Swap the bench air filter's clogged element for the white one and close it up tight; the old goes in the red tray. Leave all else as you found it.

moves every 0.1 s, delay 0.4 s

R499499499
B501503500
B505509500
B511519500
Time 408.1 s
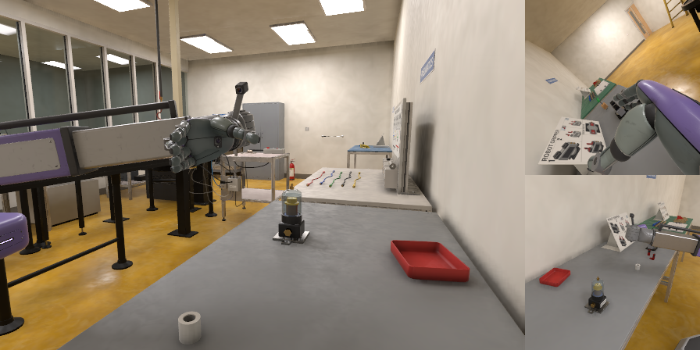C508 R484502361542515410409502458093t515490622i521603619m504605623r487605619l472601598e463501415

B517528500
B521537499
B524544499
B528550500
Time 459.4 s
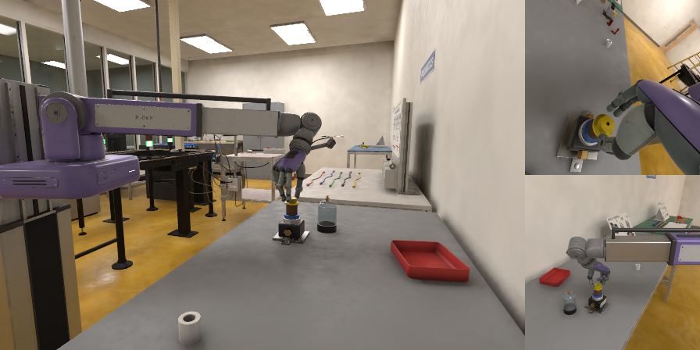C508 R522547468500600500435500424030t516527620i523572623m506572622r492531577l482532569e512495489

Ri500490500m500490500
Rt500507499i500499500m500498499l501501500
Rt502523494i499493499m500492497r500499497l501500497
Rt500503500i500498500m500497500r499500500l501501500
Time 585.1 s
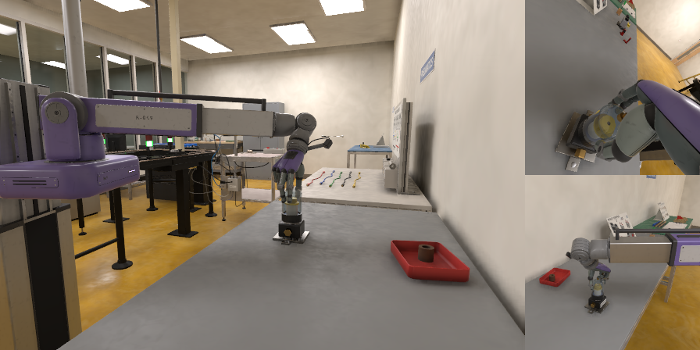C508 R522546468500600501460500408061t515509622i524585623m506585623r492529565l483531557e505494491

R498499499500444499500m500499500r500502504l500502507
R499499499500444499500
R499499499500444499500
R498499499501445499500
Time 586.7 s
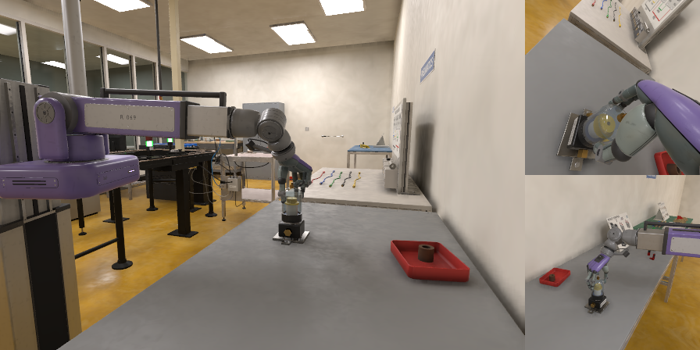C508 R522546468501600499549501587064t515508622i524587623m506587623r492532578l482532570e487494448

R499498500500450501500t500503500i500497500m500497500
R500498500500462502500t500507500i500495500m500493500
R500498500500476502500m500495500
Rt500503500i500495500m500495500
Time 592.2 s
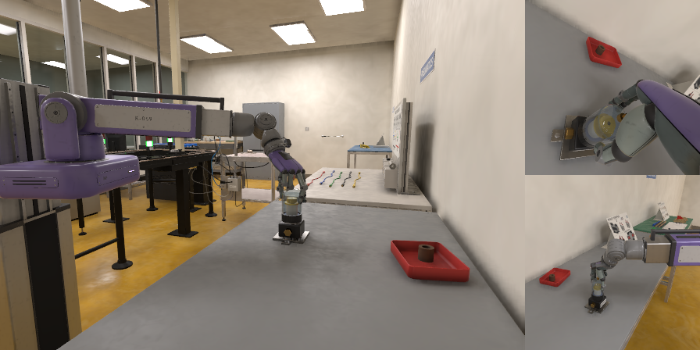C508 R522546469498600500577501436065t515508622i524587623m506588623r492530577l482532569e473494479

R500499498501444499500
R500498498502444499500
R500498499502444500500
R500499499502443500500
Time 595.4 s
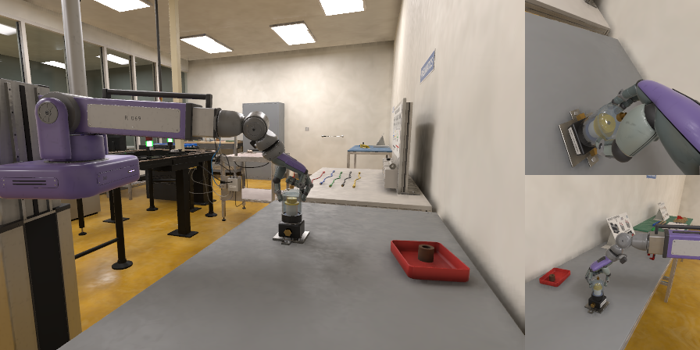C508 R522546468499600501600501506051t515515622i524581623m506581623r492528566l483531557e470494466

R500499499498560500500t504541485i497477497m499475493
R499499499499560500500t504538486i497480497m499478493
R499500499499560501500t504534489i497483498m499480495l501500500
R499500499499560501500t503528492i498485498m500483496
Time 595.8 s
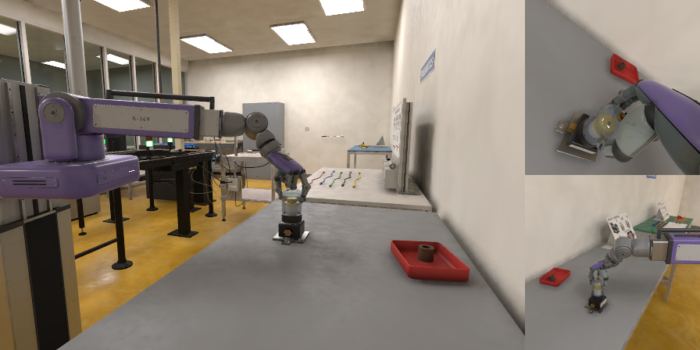C508 R522546468500600501574501433050t515515622i525579623m506580623r492529564l483531557e476494483

R499499499499560501500t502523494i498488499m500486497
R499499499500552502500t501520495i499489499m500487497
R499499499500539502500t501518496i499490500m500488498
R499499499500522502500
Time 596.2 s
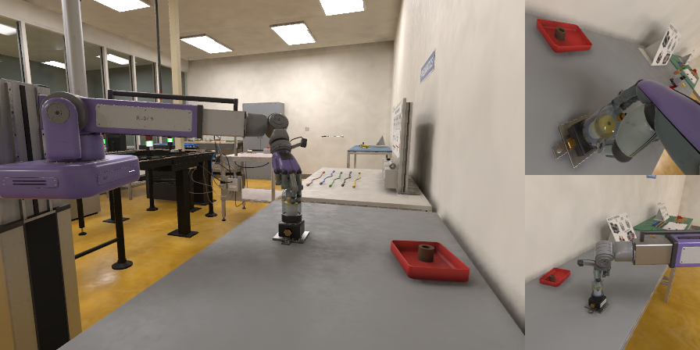C508 R522547468501600501501501400050t515515622i524580623m506580623r492529564l483531556e495495492

R499499499499510501500t502525494i498487499m500485497
Rt503537488i498480497m499478494r499500499l500500501
Rt505544483i497476496m499474492
Rt505546481i497476495m499474491
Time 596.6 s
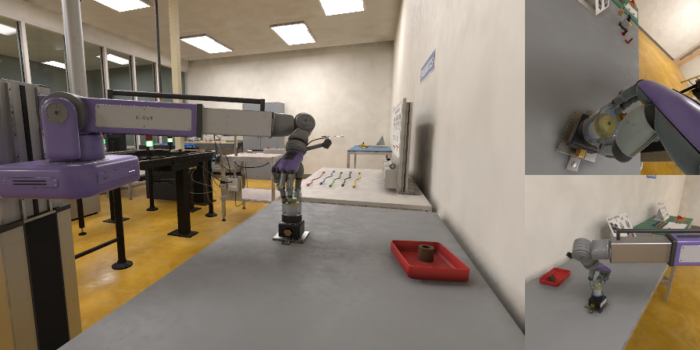C508 R522547468501600500442501419051t515514622i524580623m506580623r492529564l483531556e510495489

R499499500t504535489i498483498m500481495r500500499
Rt501512498i500494500m500494499
Rt500499500i501500500m500501500r501500500l501500500
R499499499500500500500i500501500r500500499
R499499499500499500500t499498500r499500500
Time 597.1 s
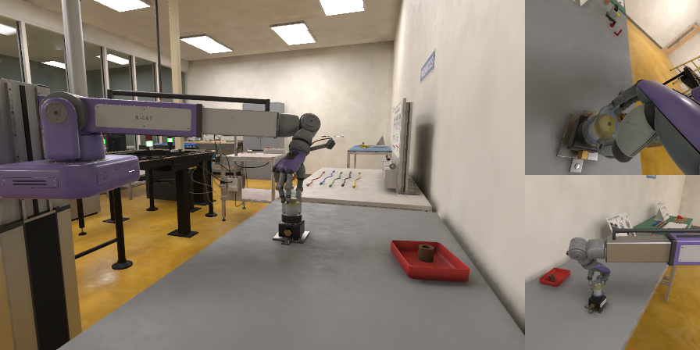C508 R522546468500600500438500422050t515514622i524580623m506580623r492529564l483531556e511495489

R499499499500494500500m500501500r499500500
R499499500500486500500t500497500i500502500m500503500
R499500499500470500500t500494499i500506500m500507499r500500503l500499504
R499500499500456500500t500496500i500507500m500505500r500501506l500500508
R499499499500447500500l500500506
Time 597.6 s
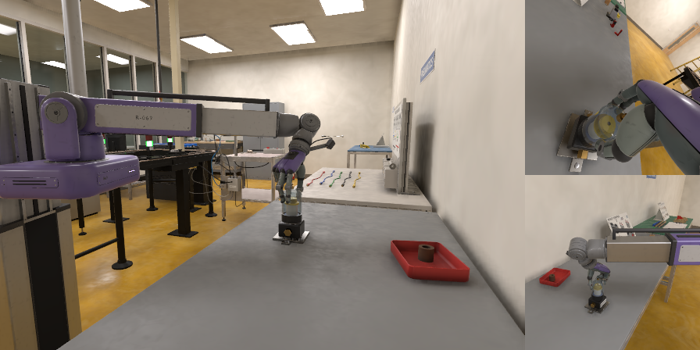C508 R522546468500600500440500420055t515512622i524582623m506582623r492529564l483531556e511495489

R498498500500444499500t500501500i500501500l500502509
R498499499500444499500i500499500r499501503
R498499499500444499500i500498500r499501503l500501505
R499499499500444499500r499501503
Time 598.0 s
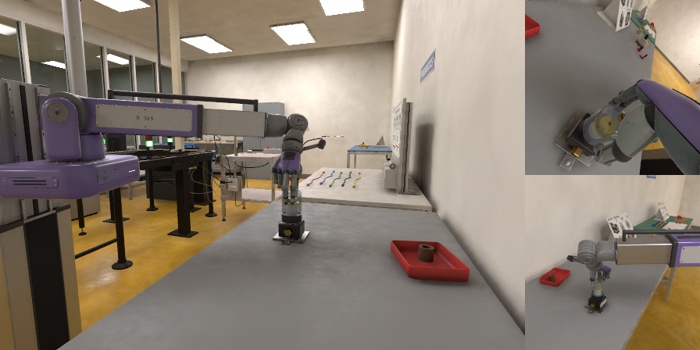C508 R522547468499600501489500401066t515507622i524589623m506588623r492530570l483530562e497495492

R499499499500445499500r500501503l500501502
R499499499501444499500l500501502
R498499499501445499500r500500502l501501502
R499499498501445498500
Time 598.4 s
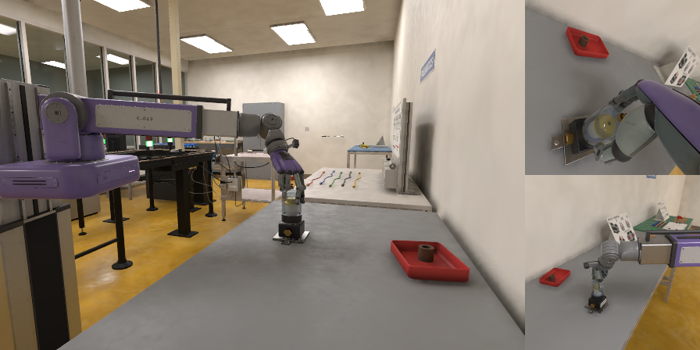C508 R522547469499600500561501421064t515508622i524587623m506588623r491531574l482531567e478494485

R499499498501445498500r500500501l501500501
R500498498502444499500r500500501l500500501
R500498498502444500500l500500501
R501498498502443500500
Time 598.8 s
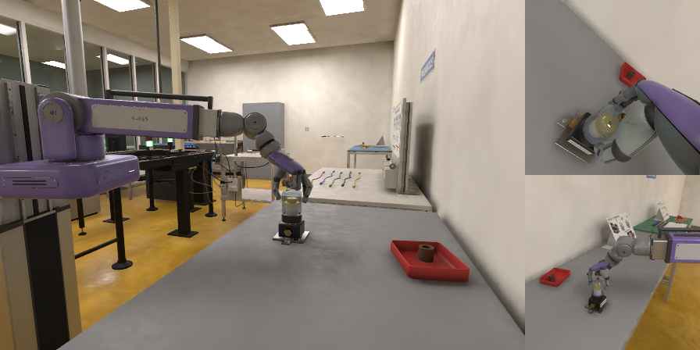C508 R522547469498600499599501484064t515508622i524587623m506588623r491531577l482532569e469494470

R500499499502444499500
R500499499502444500500
R500499499501444500500
R500499499501444501500
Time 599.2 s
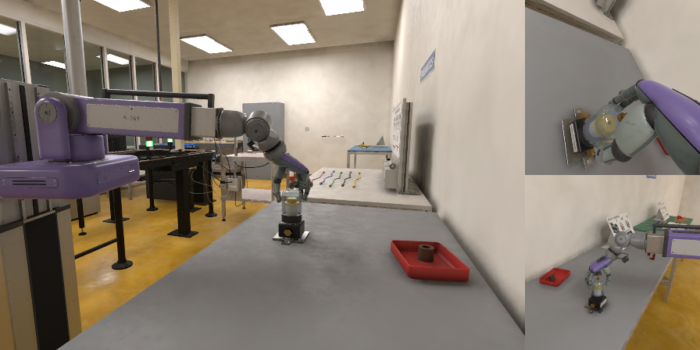C508 R522547468499600499582501557064t515508622i524587623m506588623r492532578l482532570e477494454

R500499499501444501500
R500499499501444501500
R500499500500446501500t500502500i500498500m500499499
R499498500500458502500t500505500i500495500m500495499
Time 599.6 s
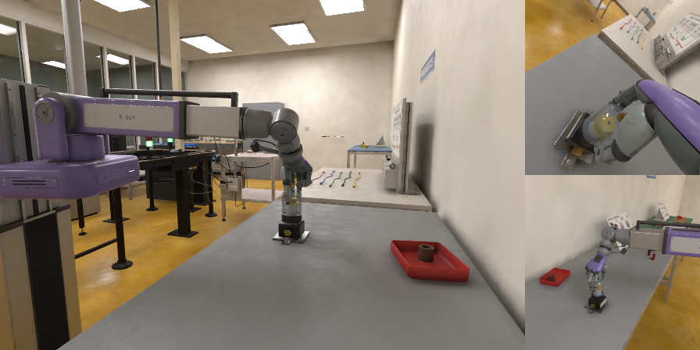C508 R522547468501600499520501598064t515508622i524587623m506588623r492532578l482532570e495495446

R499498500500470502500i500495500m500492500
R499498499500485501500i500495500m500495500
Ri500495500m500495500
Rt500501500i500499500m501500500
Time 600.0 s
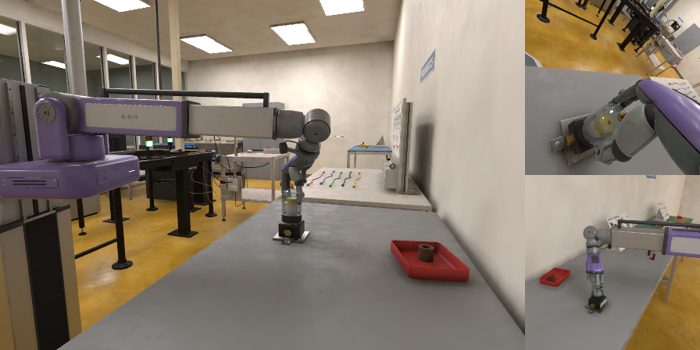C508 R522547468501600500452501588061t515510622i524585623m506586623r492532578l482532570e513495449

R499499499500502501500t501515498i499491500m500491498r500499498l501500499
R499499499500511500500t503532491i498482498m500482495r500499496l501499496
R499499499500524500500t504545483i498474496m499475492l502499496
R499499499500540500500r500499496l502499496
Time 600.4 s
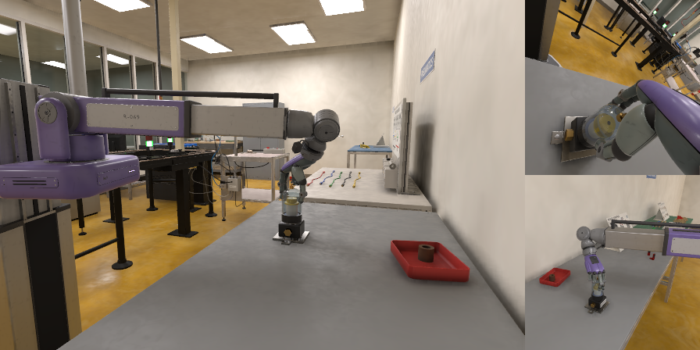C508 R522546469500600500441500580054t515512622i524582623m506581623r492532578l482532570e516495451

R499499499500552500500t505545482i497473495m499474492r500499496l502500496
R499499499501557499500r500499496l501500496
R499499499501559499500t506543482i497474495m500475492r500499496l501499496
R499499499501560499500t505538487i498477497m500478494r500499496l501499496
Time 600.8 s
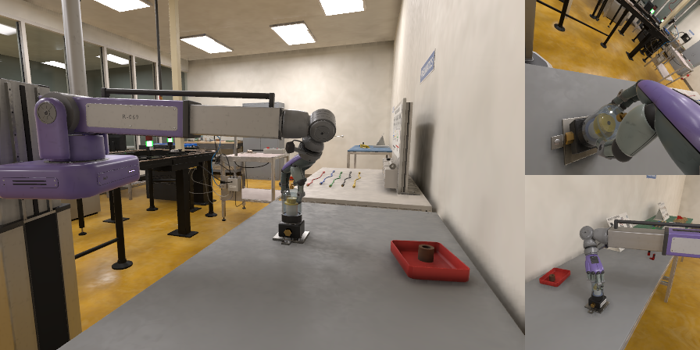C508 R522547468500600499467501594049t514515622i525580623m506580622r492531575l483531566e510495448

R499500499500560499500t503531491i498481498m500482496r500499496l500500496
R499500500500560499500t502523494i498486499m500486497r500499496
R499500500500560499500t501517496i499489499m500489498r500499496
R499500500500560499500t501514497i499490499m500491498r500500496l500500498
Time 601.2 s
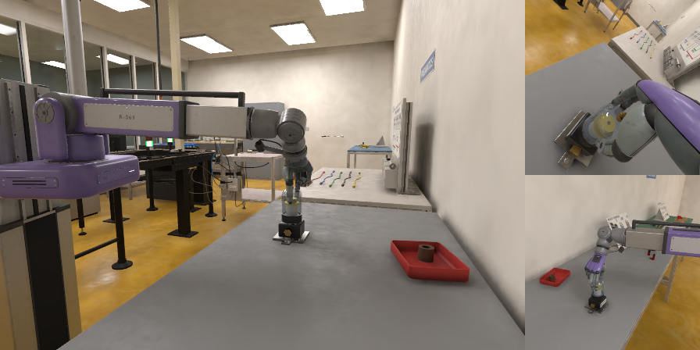C508 R522547468499600500544501590049t515515622i524580623m506579623r492529570l484530561e489495447

R499500500499558499500t501516497i499489499m500490498
R499500500499557499500t502523495i498486499m500486497l501500500
R499500500499556499500t503534490i498480498m500481495r500501498
R499500500499557499500t504539487i498478497m500478494
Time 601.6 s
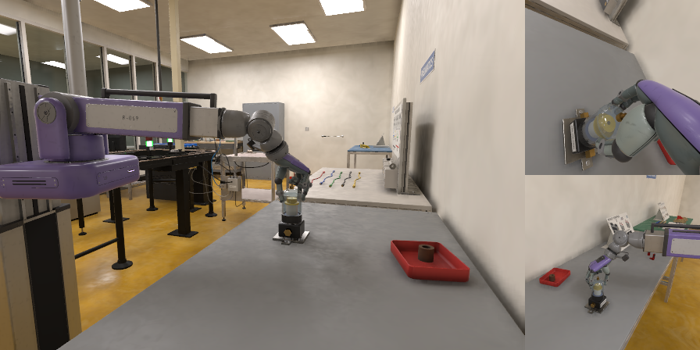C508 R522547468498600500596501529051t515514622i524580623m506580623r492528566l483531558e472494459

R499499500499559499500t505541485i498476496m500477493r500500498
R499499500499560500500i497476496
R499500500499561500500t506539486i497477496
R500500500499561501500t505536488i497479497m499479494
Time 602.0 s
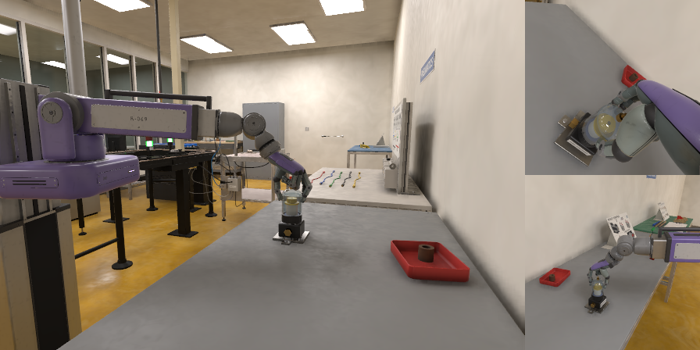C508 R522547468499600501589501454050t514514622i524580623m506579623r492529565l484531557e471494476

R500499499499560501500t505532490i497481497m499481495
R500500500499559501500t504526493i498484498m499485496
R500500500499559501500t504521495i498487499m500487497
R500499499500548501500t503518496i499489499m500489498
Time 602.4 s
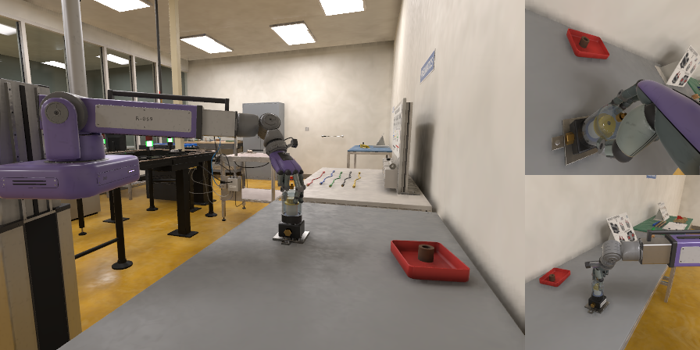C508 R522547468501600501526501403050t514515622i525579623m507579623r492529565l484531557e486495490

R500499499500534501500t503516496m500490498
R500499499500519501500t503519496i499487499m500488498
Rt504528492i498483498m500484496l500500501
Rt505536488i498478497m500479494
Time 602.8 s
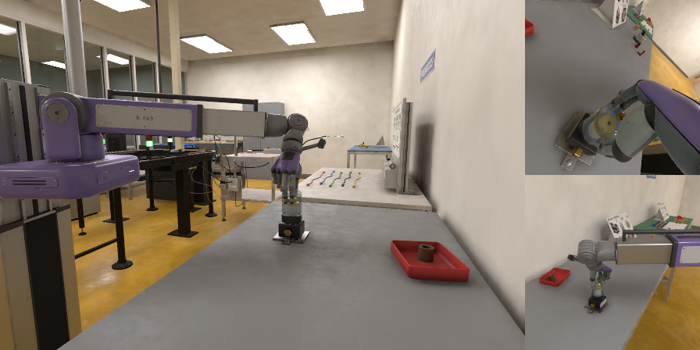C508 R522547468501600500452501412051t515514622i524580623m506580623r492529565l484531557e506495491

Rt505538488i497477497m500478494
hold
Rt503524495i498486499m500487497
Rt501504500i500498500m500498500r500500499l501500500
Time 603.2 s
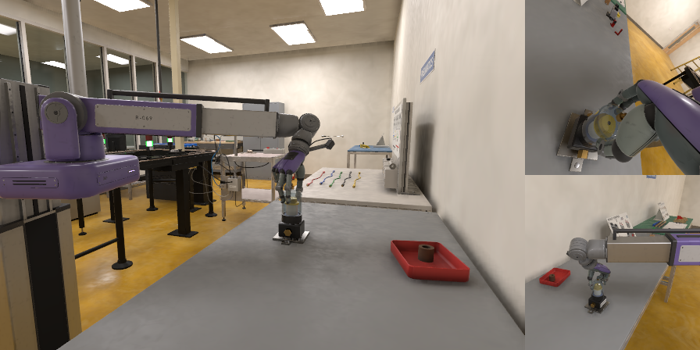C508 R522547468500600500438500421050t515514622i524579623m506579623r492529564l483531557e511495489

Rt500500499i501501500m500501500r500500501l501500500
Rt500500499i500501500m500501500r500500501l501500500
R500500499500498500500t500500499i500501500m500501500r499500500l500500501
R499499499500493500500t501499500i500501500m500501500r500500499l499500500
R499499499500482500500t501496500i500504500m500504500
R499499499500466500500t501494500i500506499m500507499r500500503l500500506
R499499499500452500500t500495500i500505500l500500505
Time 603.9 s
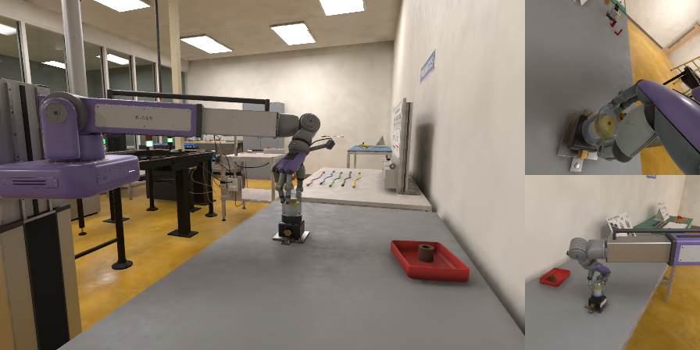C508 R522547468500600500439500421054t514513622i524582623m506581623r492528565l483531557e511495489

R498499500500446500500t500498500i500502500m500503500r499502509l500501510
R498499500500444499500t500501500l500501505
R498499499500444499500m500499500r499501505
R498499499500444499500r500501503l500500504
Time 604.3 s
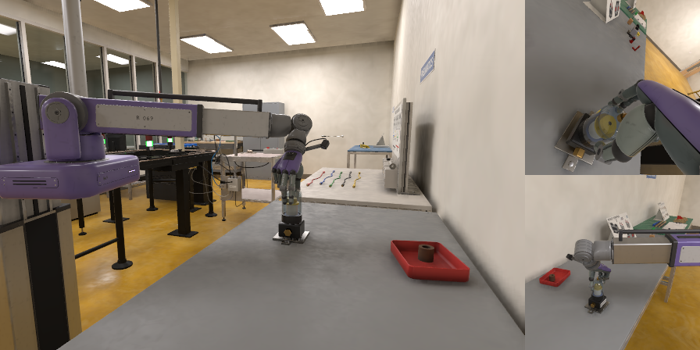C508 R522547468500600501475501403065t515507622i524587623m506587623r492528568l483530560e501495492

R498499499500445499500r500501503l500500504
R499499499500444499500r500501503
R499499499501444499500l500501502
R499499499501444499500l500501502
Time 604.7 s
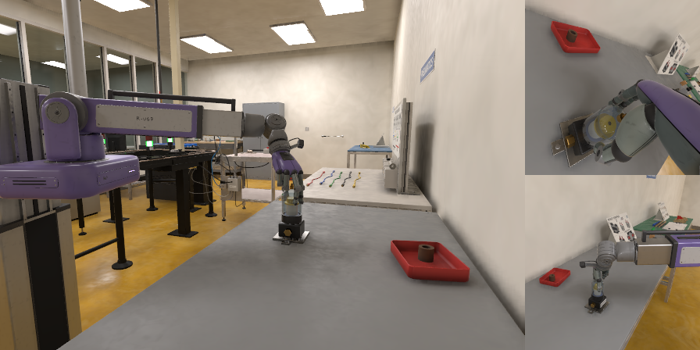C508 R522547469499600500549501413064t515508622i524587623m506587623r491530575l482531566e481495487

R499499498501444498500
R499499498501445498500
R499499498502445499500l500501501
R500499499502445500500
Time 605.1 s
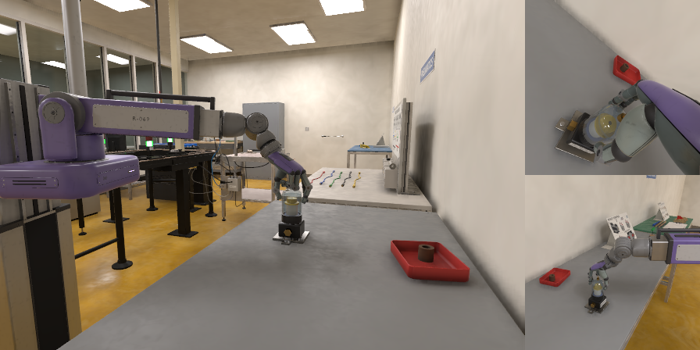C508 R522547469498600499596502472064t515508622i524587623m506587623r492531578l482532569e470494473

R500498499502444500500
R500498499502444500500
R500499499502444500500
R500499499501444500500
